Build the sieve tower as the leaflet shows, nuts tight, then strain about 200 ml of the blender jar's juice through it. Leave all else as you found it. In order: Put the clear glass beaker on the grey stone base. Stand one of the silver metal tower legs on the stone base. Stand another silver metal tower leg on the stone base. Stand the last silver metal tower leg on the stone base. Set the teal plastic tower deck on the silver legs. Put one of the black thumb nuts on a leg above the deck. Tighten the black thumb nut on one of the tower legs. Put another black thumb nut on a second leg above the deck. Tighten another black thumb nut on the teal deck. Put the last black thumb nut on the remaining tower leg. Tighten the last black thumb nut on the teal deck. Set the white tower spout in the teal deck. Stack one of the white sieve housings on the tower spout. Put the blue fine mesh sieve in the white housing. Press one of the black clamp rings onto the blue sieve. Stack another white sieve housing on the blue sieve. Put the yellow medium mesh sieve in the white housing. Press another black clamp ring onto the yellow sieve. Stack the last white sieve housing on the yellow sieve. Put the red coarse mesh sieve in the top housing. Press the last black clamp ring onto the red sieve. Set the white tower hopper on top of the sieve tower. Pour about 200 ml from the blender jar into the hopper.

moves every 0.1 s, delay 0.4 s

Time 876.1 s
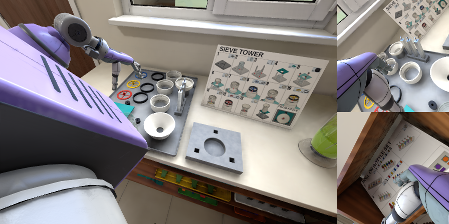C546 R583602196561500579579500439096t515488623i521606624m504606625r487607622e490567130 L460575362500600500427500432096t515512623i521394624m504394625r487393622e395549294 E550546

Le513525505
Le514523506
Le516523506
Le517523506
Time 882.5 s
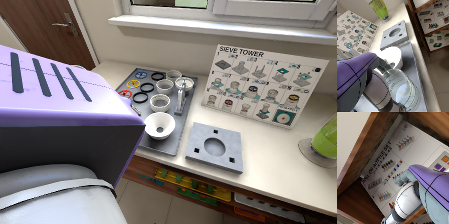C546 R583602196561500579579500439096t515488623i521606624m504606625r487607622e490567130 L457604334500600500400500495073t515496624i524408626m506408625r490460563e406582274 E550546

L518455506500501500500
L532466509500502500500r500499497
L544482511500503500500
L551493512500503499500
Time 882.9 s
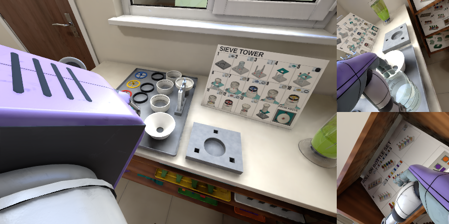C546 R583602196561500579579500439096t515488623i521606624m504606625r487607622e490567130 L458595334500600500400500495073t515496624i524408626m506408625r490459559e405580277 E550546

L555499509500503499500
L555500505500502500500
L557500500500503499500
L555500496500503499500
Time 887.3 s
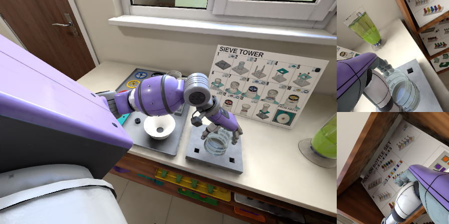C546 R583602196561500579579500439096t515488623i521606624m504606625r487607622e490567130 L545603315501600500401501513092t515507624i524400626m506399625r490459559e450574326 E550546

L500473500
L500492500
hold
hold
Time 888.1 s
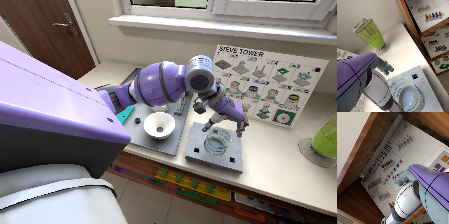C546 R583602196561500579579500439096t515488623i521606624m504606625r487607622e490567130 L545592315501600500401501513095t515508624i524398626m506399625r490460566e453571328 E550546

L475487541t500488500i500509499m500512500
L475487541500501500500t500487500i500510500m500512500
L475487541500502500500t500488500i500512500m500512500
L475487541t500490500i500512500m500507500
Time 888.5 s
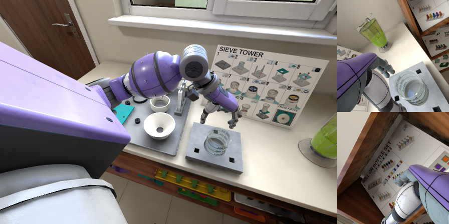C546 R583602196561500579579500439096t515488623i521606624m504606625r487607622e490567130 L540587323500600501401500514074t515497624i524407626m506409625r490460566e449567330 E550546

L474488541500501501500t500498500i500510500m500505500
L473488542500501501500t500498500i500505500m500504500
L474490543500501500500t500498500i500501500m500502500
L475493540500501500500t501485497i499506499m500507498r500500498
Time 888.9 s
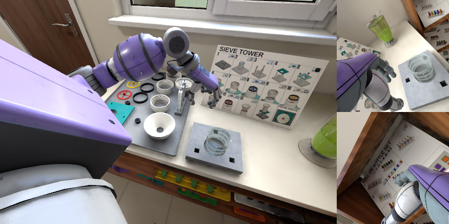C546 R583602196561500579579500439096t515488623i521606624m504606625r487607622e490567130 L529581341500600500401500516045t515482625i524421625m506424625r490460566e439558331 E550546

L481500530t500499500i500501500m501501500r500500501
L489507517t500502500r500500501
L496508507t499506501m500497501
hold
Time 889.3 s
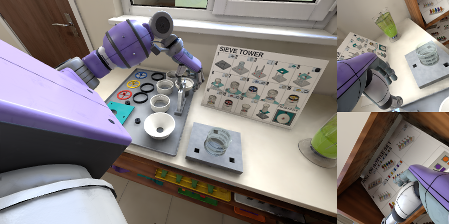C546 R583602196561500579579500439096t515488623i521606624m504606625r487607622e490567130 L518577359500600500402500518036t515479625i524428625m506428625r490460566e435553331 E550546

hold
L500500500
L500502500500501500500
L499511500500503500500
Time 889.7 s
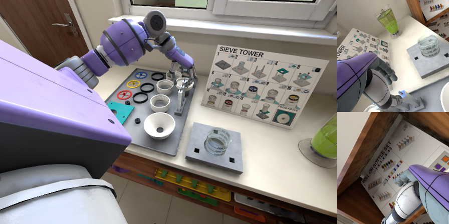C546 R583602196561500579579500439096t515488623i521606624m504606625r487607622e490567130 L514579366500600500402500518034t515477624i524429625m506429625r490460566e434552331 E550546

L499522499500504500500
L499527500
L499527500
L500521500
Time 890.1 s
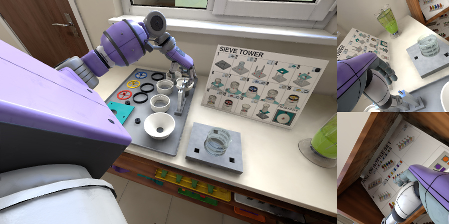C546 R583602196561500579579500439096t515488623i521606624m504606625r487607622e490567130 L514579366500600500402500519034t515478624i524429625m506429625r490460566e435552331 E550546

L500514500
L500508500
hold
hold
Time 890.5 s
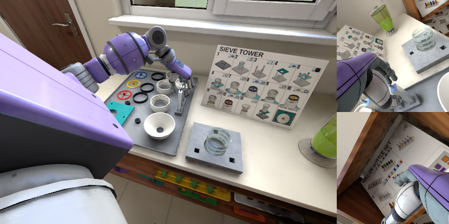C546 R583602196561500579579500439096t515488623i521606624m504606625r487607622e490567130 L513591366500600500402500522034t515478624i524429625m506429625r490460566e434556330 E550546

hold
Lt500494500i500505500m500505500
hold
Li500505500m500505500
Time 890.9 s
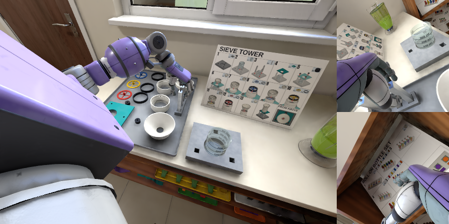C546 R583602196561500579579500439096t515488623i521606624m504606625r487607622e490567130 L513593366500600500402500522034t515478624i524429625m506429625r490460566e434557329 E550546

Lt500496500i500505500m500505500
Lt500496500i500505500m500505500
Lt500496500i500505500m500505500
Lt500496500i500505500m500505500
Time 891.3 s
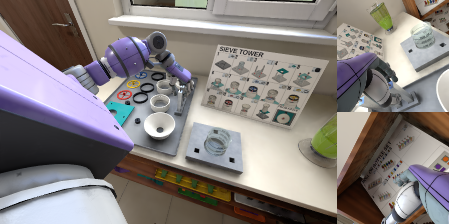C546 R583602196561500579579500439096t515488623i521606624m504606625r487607622e490567130 L513593366500600500402500522025t515473624i524433625m506433625r490460566e434557329 E550546

Lt500496500i500505500m500505500
Lt500501500i500506500m500500499
Lt500496499i500502499m500502499
Lt501491497i499502498m500504498r500500498
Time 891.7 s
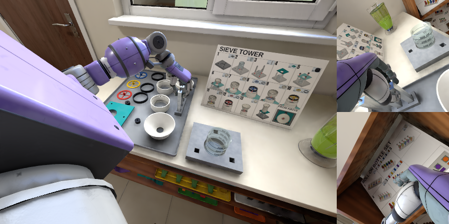C546 R583602196561500579579500439096t515488623i521606624m504606625r487607622e490567130 L513593366500600500402500522015t515469624i524439626m506439626r490460566e434557329 E550546

Lt501489497r500500497
L500498500i499503499
L500494500t500492498i499505499r500500497
L500481500m500504498r500500497
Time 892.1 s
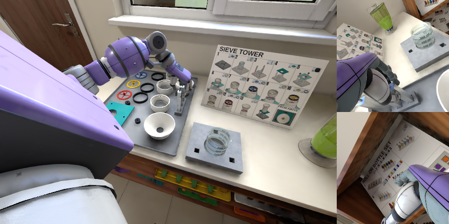C546 R583602196561500579579500439096t515488623i521606624m504606625r487607622e490567130 L513593366500600500402500522013t515469625i524442626m506440625r490460566e434557329 E550546

L500462500
L501448500r500499497
L500444500t501490497m500505498
L501445499t501489497i499505498r500499497
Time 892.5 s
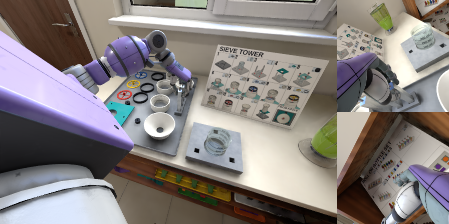C546 R583602196561500579579500439096t515488623i521606624m504606625r487607622e490567130 L513591366500600500402500522012t515468624i524441626m506440625r490460562e434557329 E550546

L502445498500501500500t501488497i499506498r500499497
L511459490500503500500m499506498
L525486477500507500500r500499498
L536507468500509500500
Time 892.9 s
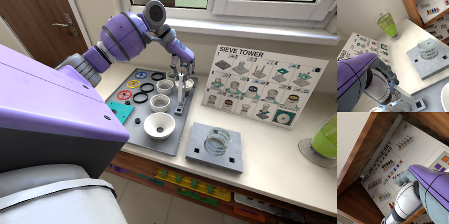C546 R583602196561500579579500439096t515488623i521606624m504606625r487607622e490567130 L513570366500600500402500522012t515468624i524441626m507441625r490459559e436551333 E550546

L539514465500510499500
L540516464499511498500
L539516465499510498500
L539516464500510499500
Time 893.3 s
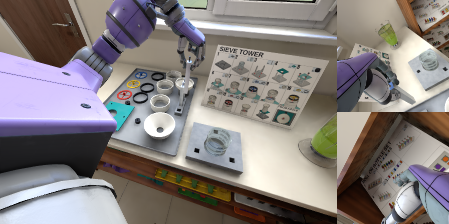C546 R583602196561500579579500439096t515488623i521606624m504606625r487607622e490567130 L521558359500600500404500529011t516467624i524441625m506441625r490457556e445548336 E550546

L539515465500510499500
L534521470499509498500
L523534479499506499500
L512539488500503499500
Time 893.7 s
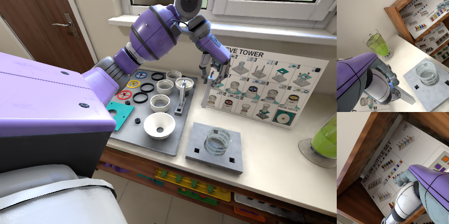C546 R583602196561500579579500439096t515488623i521606624m504606625r487607622e490567130 L538564344502600500410502543011t516467624i524441625m506441625r490457555e456555336 E550546

L504533495e493512495
L500523499
hold
L500502500500500500500t499489496
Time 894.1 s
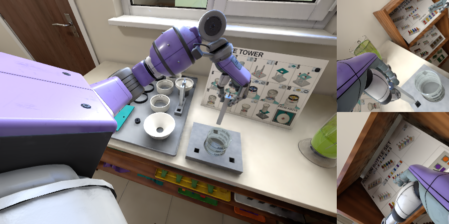C546 R583602196561500579579500439096t515488623i521606624m504606625r487607622e490567130 L550576332502600499415503553011t516467624i524441625m506441625r490457555e467562334 E550546

L500499500
hold
hold
L501504501500494500500
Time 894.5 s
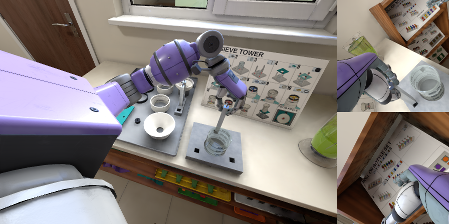C546 R583602196561500579579500439096t515488623i521606624m504606625r487607622e490567130 L550584332504600499415503553011t516467624i524441625m506441625r490457555e464565332 E550546

L502508501500488501500
L501509500500488501500i500502499m500507496
L501508500501492500500
L501510500
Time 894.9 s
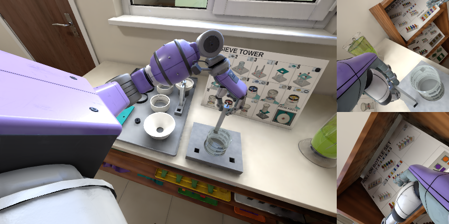C546 R583602196561500579579500439096t515488623i521606624m504606625r487607622e490567130 L550584332503600499415503552009t515466624i523443625m506441625r490457555e465565332 E550546

L500512500500499500500
L499514500
L499515500
L500511500
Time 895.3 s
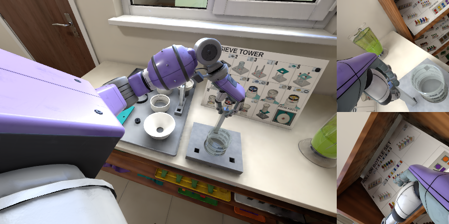C546 R583602196561500579579500439096t515488623i521606624m504606625r487607622e490567130 L551588332503600500408502539008t515465623i524444624m506441625r490457555e462567332 E550546

hold
hold
L500496500
L500488500
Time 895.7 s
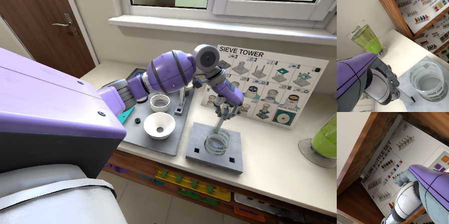C546 R583602196561500579579500439096t515488623i521606624m504606625r487607622e490567130 L551592332503600500408503539007t516465623i524445624m506440624r490457555e461569331 E550546

L501482500
L500481500
L500487500
hold
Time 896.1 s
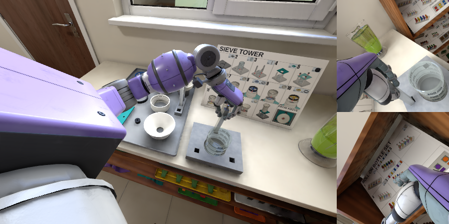C546 R583602196561500579579500439096t515488623i521606624m504606625r487607622e490567130 L551591332503600500408502539007t516465623i524445624m506440625r490457555e461568331 E550546

hold
Lt498492498i500499501m500509497
L500501500500501500500
L499507500500507498500
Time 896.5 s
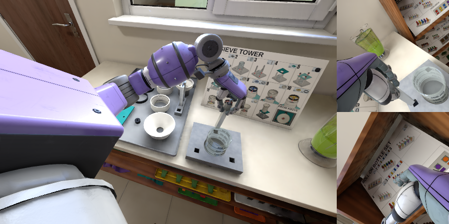C546 R583602196561500579579500439096t515488623i521606624m504606625r487607622e490567130 L551585332503600500408502539007t516465623i524445624m506440625r490457555e462566332 E550546

L497514499500513497500i499503499
L497516499500513497500
L498515500500511497500
L499513500
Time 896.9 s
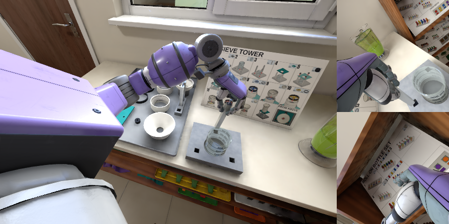C546 R583602196561500579579500439096t515488623i521606624m504606625r487607622e490567130 L551585332503600500409503541008t515465624i524444625m506441625r490457555e463566332 E550546

L499512500
L500513500
L500512500
L500507500
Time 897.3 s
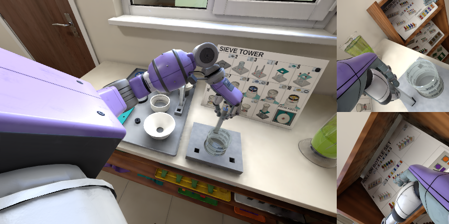C546 R583602196561500579579500439096t515488623i521606624m504606625r487607622e490567130 L550592332507600499417507556008t515466624i523446624m506441625r490457555e462569331 E550546

L500502500
hold
hold
Lt499495499i500501500m500504498
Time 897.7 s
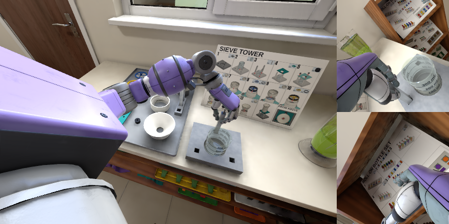C546 R583602196561500579579500439096t515488623i521606624m504606625r487607622e490567130 L550596332508600499417507556008t515466624i523446624m506441625r490457555e461571329 E550546

Lt501500500i500499500m500501500
Lt500501500m500499500
Lt500502500i500498500m500498500
Lt500502500i500497500m500498500
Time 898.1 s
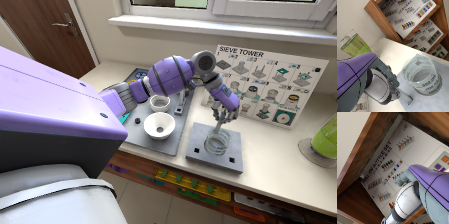C546 R583602196561500579579500439096t515488623i521606624m504606625r487607622e490567130 L550597332508600499417507556008t515466624i523446624m506441625r490457555e461571329 E550546

Lt500503500i500497500m500497500
Lt500508500i500489501m500492500r500501504
Lt500508500i500487501m500491500r500501505
Lr500501505
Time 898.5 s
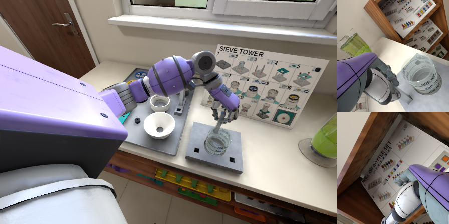C546 R583602196561500579579500439096t515488623i521606624m504606625r487607622e490567130 L550597332507600499417507556011t516468624i523444624m506439625r490457555e461571329 E550546

Li501495500r500501506
Lt500502500i501498500r500501505
Lr500501504
L500494500i500499500
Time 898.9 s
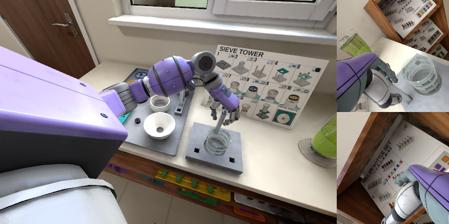C546 R583602196561500579579500439096t515488623i521606624m504606625r487607622e490567130 L550597332507600499417507556029t515475624i523432625m506431625r490458559e461571329 E550546

L500484500
L500470500
L500458500
L496458506
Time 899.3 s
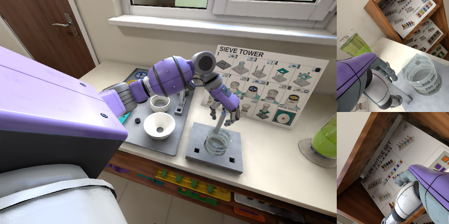C546 R583602196561500579579500439096t515488623i521606624m504606625r487607622e490567130 L550597332507600499417507556034t515478624i524429625m506429625r490460565e461571329 E550546

L488467516500498501500
L479481527499495502500
L473493535499493502500
L469499540500492502500
